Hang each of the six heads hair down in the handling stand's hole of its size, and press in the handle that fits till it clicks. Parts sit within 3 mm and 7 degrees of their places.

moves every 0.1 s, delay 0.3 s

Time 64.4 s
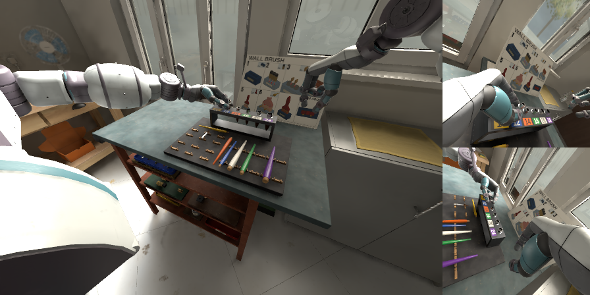C540 R574552365500600499465501594013t522534653i523581655m508555593e625527240 L508568402580535450451489414002t521460654i525430655m509446583e363531336

Lt500503500m500500506
Lt500499500m500500506
Lm500500503
Lm499500503
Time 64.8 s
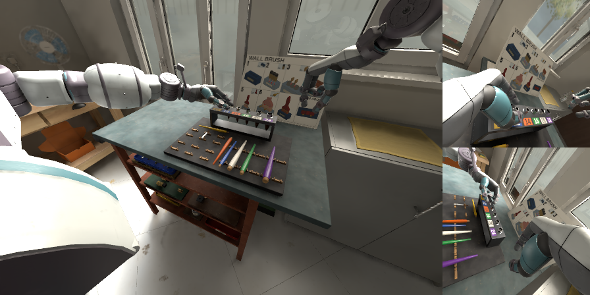C540 R574552365500600499465501594013t522534653i523581655m508555593e625527240 L508568402580535450451489414012t522466653i524421655m509446588e363531336

hold
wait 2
L495491501502501501500t500499500i500501500
L490483501506503502500
L487483497513507503500
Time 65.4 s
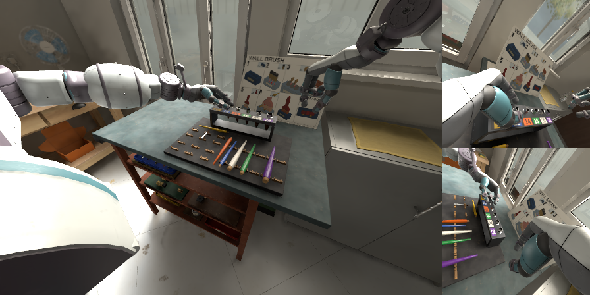C540 R574552365500600499465501594013t522534653i523581655m508555593e625527240 L508568402580535450451489414011t522464653i524420655m508446593e363531336

L488489492519511504500
L488495489522513506500e495502495
L489499488524514506500e494502494
L489500487524514506500
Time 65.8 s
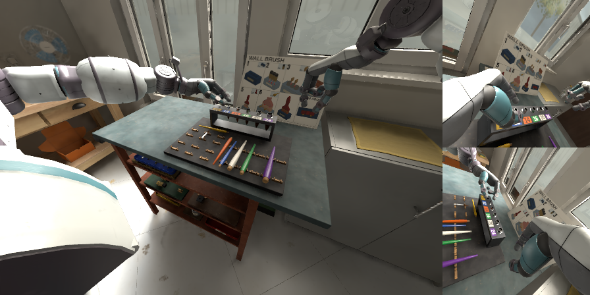C540 R574552365499600499465501594013t522534653i523581655m508555593e625527241 L503562401573547450443502418009t522463653i524421655m508446593e361529334

L490503485524514506500
L491503484524514506500
L491505485524515506500
L491506485524515506500
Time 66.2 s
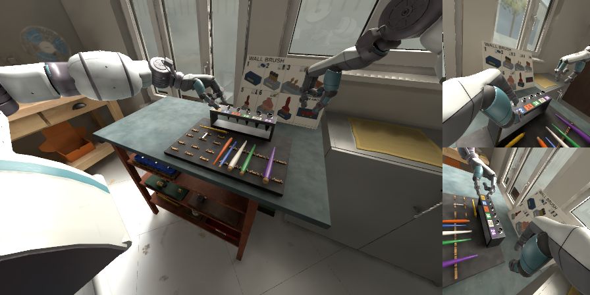C540 R574552366499600499465501594013t522534653i523581655m508555593e625527240 L498564396559569458427523436009t522463653i524421655m508446593e359529331

L491506485524514506500
L491506484524514507500
L491508484524514507500
L491509484524514506500
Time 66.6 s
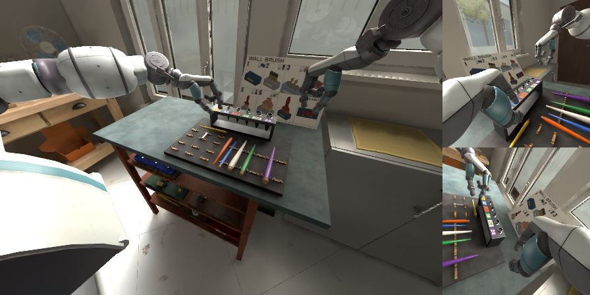C540 R574552366499600499465501594013t522534653i523581655m508555593e625527240 L493567390545586476414535463009t522463653i524421655m508446593e356527327

L492510484523514506500
L492510484523514506500
L492511485524514506500
L492512485524514507500
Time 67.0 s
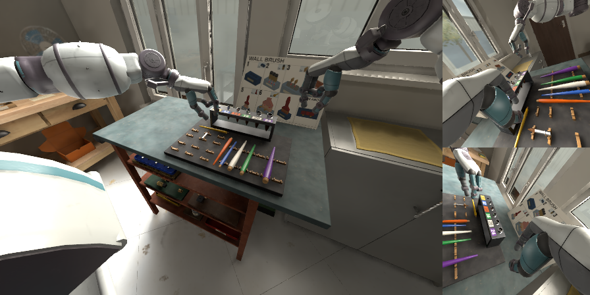C540 R574552366499600499465501594013t522534653i523581655m508555593e625527240 L489571384534594501406534495009t522463653i524421655m508446593e353526323

L492513486524514507500
L493514487523514506500
L494515488521513505500
L495516491515510504500
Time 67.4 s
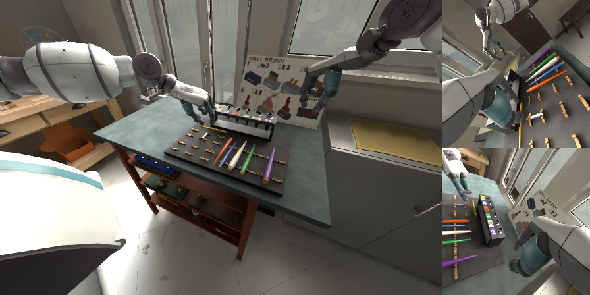C540 R574552366499600499465501594013t522534653i523581655m508555593e625527241 L486576379528592529406521525009t522463653i524421655m508446593e349523317

L496515494510506503500
L498509497505503502500
hold
hold
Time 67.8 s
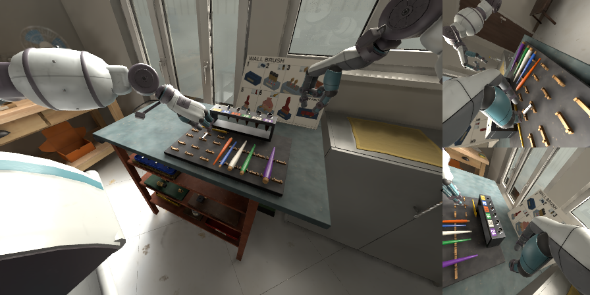C540 R574552366499600499465501594013t522534653i523581655m508555593e625527241 L483583376529584546410508542009t522463653i524421655m508446593e347522313

hold
hold
L500508500498499498500
L499515500497499497500
L499516500
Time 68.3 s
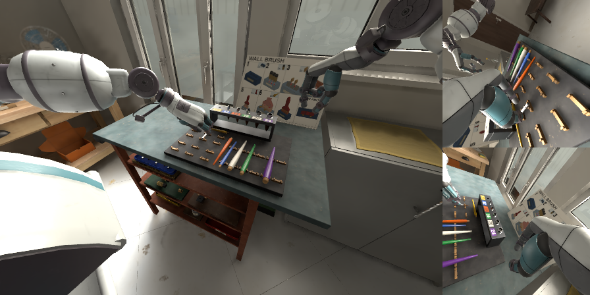C540 R574552366500600499465501594013t522534653i523581655m508555593e625527240 L483583376528584547410506543009t522463653i524421655m508446593e347522313

L500513501499500499500
L500508500
hold
hold
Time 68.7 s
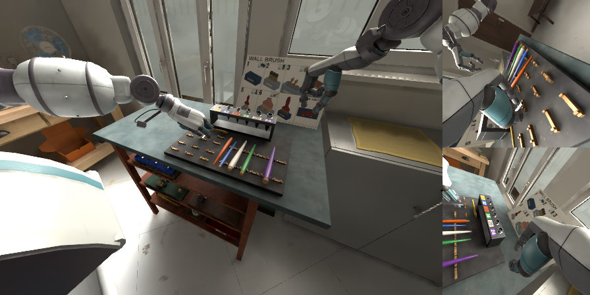C540 R574552366500600499465501594013t522534653i523581655m508555593e625527240 L483589376531584545410510542009t521463653i524421655m508446593e347523313

hold
Lt502498501i500505500
Lt502497501i500506500
Lt502496501i500507500
Lt502494500i501507500
Lt502493500i501507500
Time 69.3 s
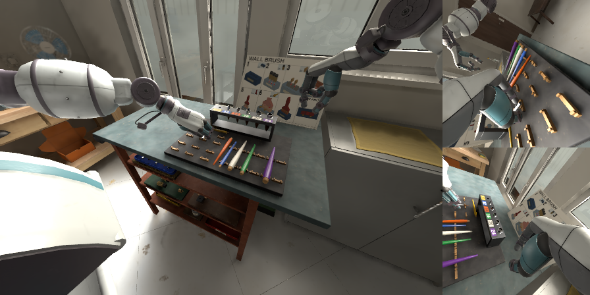C540 R574552366500600499465501594013t522534653i523581655m508555593e625527241 L483589376530584545410510542007t519462653i524423655m508446593e347523313

Lt502492499i501507499
Lt502492499i500502499
Lt502496499i500504499
Lt503493498i501507498m500500499
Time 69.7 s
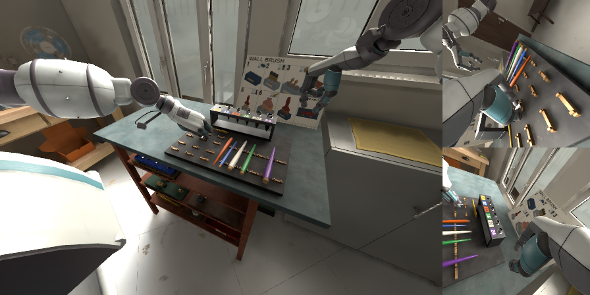C540 R574552366500600499465501594013t522534653i523581655m508555593e625527241 L483589376530584545410510542000t519458654i524430656m508446593e347523313

Lt503491497i502512497m501500496
Lt503489497i502513496
Lm500500496
Lm500500496
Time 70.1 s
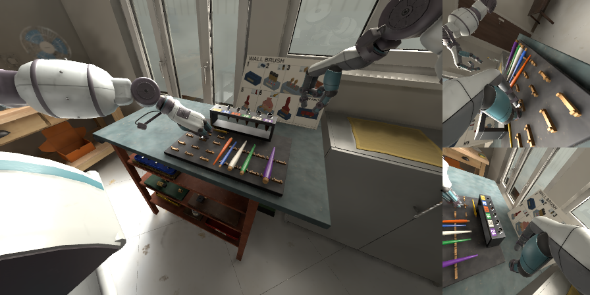C540 R574552366500600499465501594013t522534653i523581655m508555593e625527241 L483590376530584545410510542000t519456654i524431656m508446592e347523313

Lm500500496
hold
Lm500500496
hold
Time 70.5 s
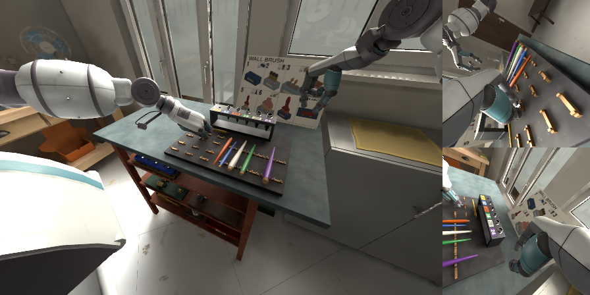C540 R574552366500600499465501594013t522534653i523581655m508555593e625527241 L483590376531584545410510542000t519456653i524432656m509446587e347523313

Lt502495498i501506498m500500499
Lt501500500i500501500m500500502
Lt500501500i500499500
Lm500500502
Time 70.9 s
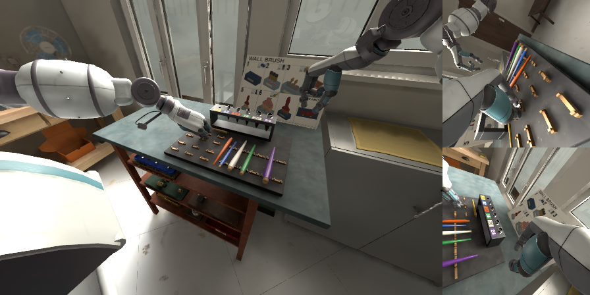C540 R574552366500600499465501594013t522534653i523581655m508555593e625527241 L483590376531584545410510542000t519456653i524432656m509446582e347523313

Lt500501500i500499499
Lt500502500
Lt501506500i500495499
Lt502511500i499490499m500500504
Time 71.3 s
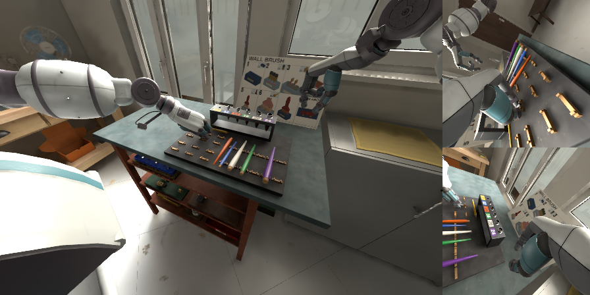C540 R574552366500600499465501594013t522534653i523581655m508555593e625527241 L483590376531584545410510542000t518456653i524430656m509446585e347523313

Lt503514500i498487499m500501504
Lt504514501i499492500m500501504
Lt505512501i500498500m500500503
Lm500500503
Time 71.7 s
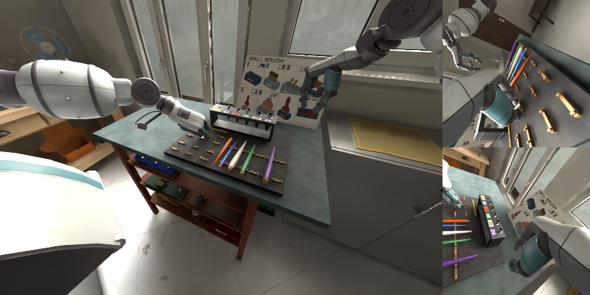C540 R574552366499600499465501594013t522534653i523581655m508555593e625527241 L483590376531584545410510542005t518460652i524423655m509446587e347523313

Lt505508501i500502500
Lt506507502m500499502
hold
hold
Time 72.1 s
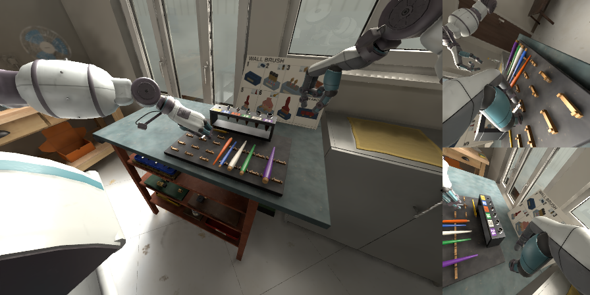C540 R574552366499600499465501594013t522534653i523581655m508555593e625527241 L483589376531584545410510542014t520467652i523419654m509447592e347523313

Lt506506502
hold
Lt507505502
hold
Lt507505502
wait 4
Lt507505501
hold
Lt508505501
hold
L499503500t502497500i500502500
L499502500t501495500i500504500
L500501500t501495500
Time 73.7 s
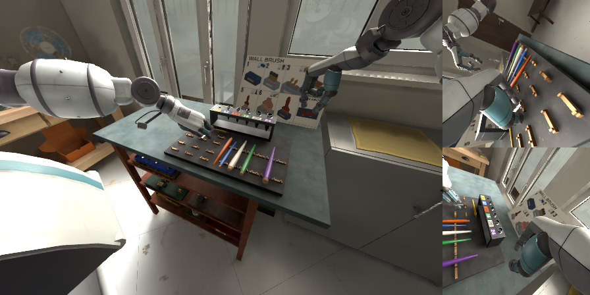C540 R574552366499600499465501594013t522534653i523581655m508555593e625527241 L483589376531584545410510543014t521466653i523419655m509446593e347523313

Lt501494500i500504500
Lt501494500i500504501
Lt501494499i500504500
Lt501494500i500505500
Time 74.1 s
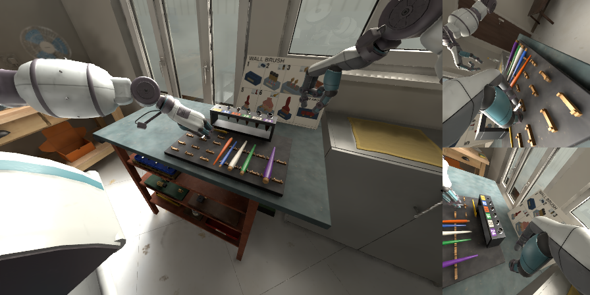C540 R574552366500600499465501594013t522534653i523581655m508555593e625527240 L483589376530584545410510542008t520463654i524423655m509446593e347523313

Lt501494500i501507500
hold
Lt501494500i501505500
Lt501496498i501504498
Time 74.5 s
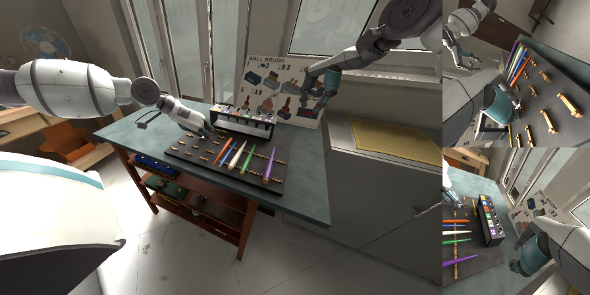C540 R574552366500600499465501594013t522534653i523581655m508555593e625527240 L483589376531584545410510542000t520457654i524429655m509446593e347523313

Lt501492497i501508497m500500497
Lm500501496
Lt501495499i501505499
Lm500500496
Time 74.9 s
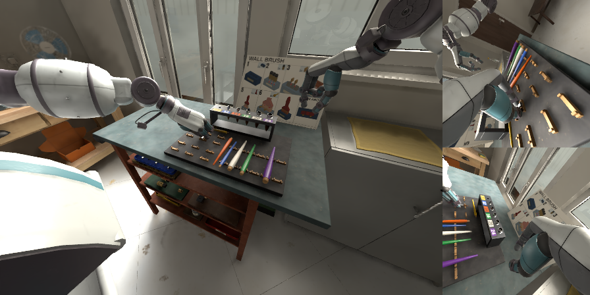C540 R574552366500600499465501594013t522534653i523581655m508555593e625527240 L483589376531584545410510542000t521455653i525431655m509445592e347523313

Lt501496499i501505498m500500496
Lm500500496
hold
hold
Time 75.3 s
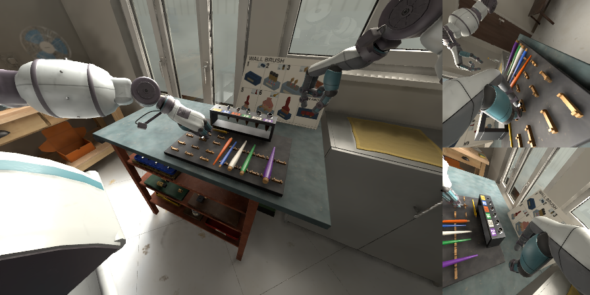C540 R574552366500600499465501594013t522534653i523581655m508555593e625527241 L483589376531584545410510542000t521455654i525431656m509446587e347523313

L500489501499499500500
L500478502497498500500
L501472504489494499500e501503502
L503473507482490498500
